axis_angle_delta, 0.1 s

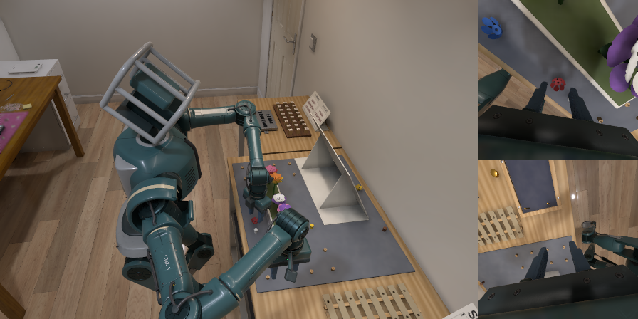R 369 -380 220, 0 0 -100, -100 -3 0, 42. L 365 -36 52, 0 0 -100, 51 -86 0, 43. Base. Camera 174 -807 1000, 12 76 -64, 99 -14 2

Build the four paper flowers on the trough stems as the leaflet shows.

left position: 0.0 0.0 -0.6; rotation: 0.00 0.00 -1.00 4.9
base: 0.0 0.0 0.0
